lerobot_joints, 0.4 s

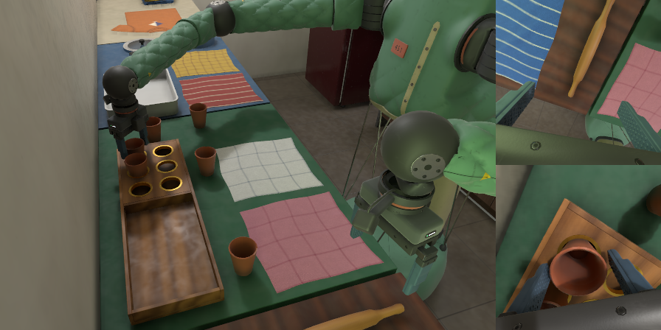R joints 86 31 -90 71 -93 87 -86, 967 -199 70, 0 -1 -100, -81 -59 0, 76. L joints 95 72 -85 104 94 -99 32, 719 520 235, 0 0 -100, 0 -100 0, 110. Torso joints 561. Base. Camera 1078 771 709, -35 -71 -61, -90 44 0
{"right_j1.pos": 85.8, "right_j2.pos": 31.3, "right_j3.pos": -89.7, "right_j4.pos": 71.1, "right_j5.pos": -93.4, "right_j6.pos": 86.6, "right_j7.pos": -86.2, "right_grip.pos": 69, "left_j1.pos": 95.2, "left_j2.pos": 72.2, "left_j3.pos": -85.3, "left_j4.pos": 103.8, "left_j5.pos": 93.6, "left_j6.pos": -98.6, "left_j7.pos": 31.9, "left_grip.pos": 100, "t1.pos": 561.1, "forward.pos": 0.0, "left.pos": 0.0, "turn_left.pos": 0.0}

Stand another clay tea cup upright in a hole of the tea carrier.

{"right_j1.pos": 86.4, "right_j2.pos": 31.5, "right_j3.pos": -89.5, "right_j4.pos": 71.4, "right_j5.pos": -93.1, "right_j6.pos": 87.3, "right_j7.pos": -86.1, "right_grip.pos": 69, "left_j1.pos": 95.2, "left_j2.pos": 72.2, "left_j3.pos": -85.3, "left_j4.pos": 103.8, "left_j5.pos": 93.6, "left_j6.pos": -98.6, "left_j7.pos": 31.9, "left_grip.pos": 100, "t1.pos": 561.1, "forward.pos": 0.0, "left.pos": 0.0, "turn_left.pos": 0.0}
